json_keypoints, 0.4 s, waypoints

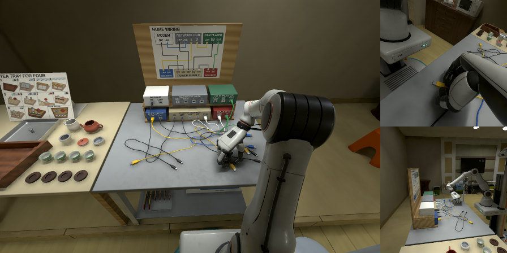R 445 -64 6, -29 -10 -95, -31 95 0, 10, tips 24 44 155, 25 89 157, 9 61 105, -14 57 94, -30 55 84. Base. Head -2 42. Camera 25 153 651, 74 -3 -67, -3 -100 0
{"arm": {"points": [480.0, -52.6, 119.9, 449.3, -78.5, 5.8, 440.1, -49.9, 5.7], "thumb": [24.2, 44.0, 154.6], "index": [24.7, 89.3, 156.6], "middle": [9.2, 61.5, 105.0], "ring": [-13.8, 57.0, 94.0], "little": [-30.4, 55.3, 84.3]}, "base": [0.0, 0.0, 0.000], "head": [-0.034, 0.732]}

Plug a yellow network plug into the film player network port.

{"arm": {"points": [478.4, -53.0, 111.4, 447.6, -78.6, -2.8, 438.7, -49.8, -2.8], "thumb": [24.5, 43.6, 154.7], "index": [24.5, 89.3, 156.5], "middle": [9.2, 61.5, 104.7], "ring": [-13.8, 57.0, 94.1], "little": [-30.0, 55.1, 83.9]}, "base": [0.0, -0.1, 0.000], "head": [-0.048, 0.730]}
